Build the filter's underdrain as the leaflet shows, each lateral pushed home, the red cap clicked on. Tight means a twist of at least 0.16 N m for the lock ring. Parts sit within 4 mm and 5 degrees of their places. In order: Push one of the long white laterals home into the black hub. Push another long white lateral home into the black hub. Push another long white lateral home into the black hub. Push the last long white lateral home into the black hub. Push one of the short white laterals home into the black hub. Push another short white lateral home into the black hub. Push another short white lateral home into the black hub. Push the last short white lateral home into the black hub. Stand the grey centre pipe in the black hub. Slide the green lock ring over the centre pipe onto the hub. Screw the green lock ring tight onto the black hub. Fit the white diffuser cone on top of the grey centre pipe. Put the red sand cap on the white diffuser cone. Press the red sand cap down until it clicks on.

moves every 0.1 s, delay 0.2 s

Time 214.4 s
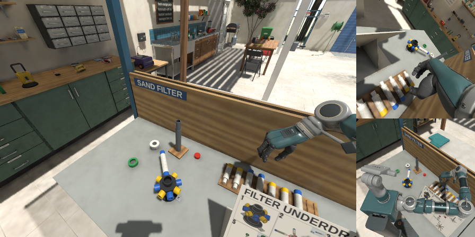C538 R587609327500600502401500512030t514524624i524570625m506569626r490540566l479539559e619557246

R542544470500515500500
R541545471500515499500
R540545472500515499500
R534543475500513500500
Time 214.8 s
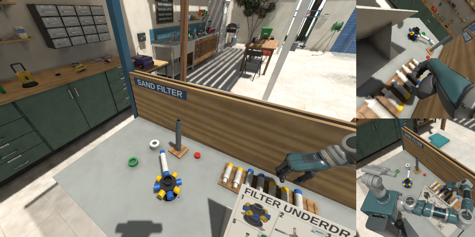C538 R605626314500600501406499533030t514524624i524570625m506569626r490540566l479539559e620557232

R528539480500510500500
R518531487500507500500
R510522493500504499500
R503511496e499506505
